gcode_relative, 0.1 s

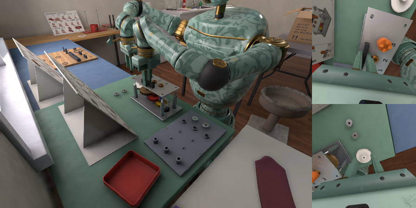R 488 -232 130, 1 0 -100, -2 -100 0, 39. L 504 -20 137, 1 0 -100, -99 -16 -1, 12. Base. Camera 791 510 461, -43 -68 -59, -84 54 -1

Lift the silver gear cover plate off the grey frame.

T2 G91 G1 X-0.3 Y0.0 Z13.7 A0.0 B0.0 C0.0 S0.0
